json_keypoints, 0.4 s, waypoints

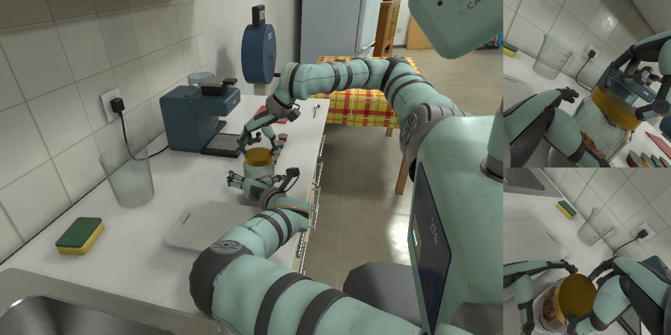R 416 -329 137, -3 3 -100, 100 7 -3, 40, tips 12 4 100, 13 75 99, 5 38 53. L 416 -321 75, 11 -98 -17, -99 -11 0, 81, tips 12 31 89, 18 -110 90, 3 -111 91. Camera 219 335 517, 26 -81 -52, -96 -28 -5
{"right": {"points": [419.4, -332.2, 256.6, 385.8, -330.8, 137.6, 445.9, -326.3, 135.9], "thumb": [12.2, 3.7, 100.3], "index": [12.6, 75.3, 99.5], "middle": [5.1, 37.8, 53.0]}, "left": {"points": [402.6, -203.3, 95.5, 366.0, -326.5, 74.7, 465.9, -315.1, 74.7], "thumb": [12.5, 31.2, 89.2], "index": [17.9, -110.3, 89.8], "middle": [3.3, -110.6, 90.8]}}

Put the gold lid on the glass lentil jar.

{"right": {"points": [419.5, -332.3, 256.7, 387.0, -330.8, 137.7, 444.4, -326.5, 136.0], "thumb": [12.2, 3.7, 101.3], "index": [12.6, 75.3, 100.5], "middle": [5.1, 37.8, 52.9]}, "left": {"points": [403.1, -209.4, 94.2, 366.5, -332.5, 73.4, 466.5, -321.2, 73.4], "thumb": [12.5, 27.2, 93.2], "index": [17.9, -104.3, 94.8], "middle": [3.3, -105.6, 94.8]}}
